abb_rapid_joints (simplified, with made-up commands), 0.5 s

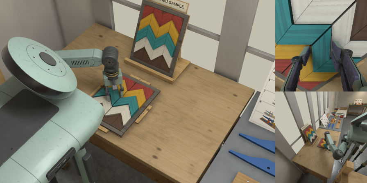R joints -82 104 69 136 65 94 78, 524 55 897, 0 0 -100, -70 71 0, 49. Torso joints 586. Base. Camera -323 -719 2177, 54 40 -74, 57 -82 -3
MoveAbsJ [-82.3,103.7,68.7,136.3,65.1,94.2,77.7], v10, fine, tool0;
g_MoveTo 49.3;
Set_torso [586.1];
Set_base [0.0,0.0,0.0];

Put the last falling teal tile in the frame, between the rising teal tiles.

MoveAbsJ [-79.0,108.5,61.0,131.6,56.8,97.6,75.4], v150, fine, tool0;
g_MoveTo 89.3;
Set_base [0.0,-0.1,0.0];
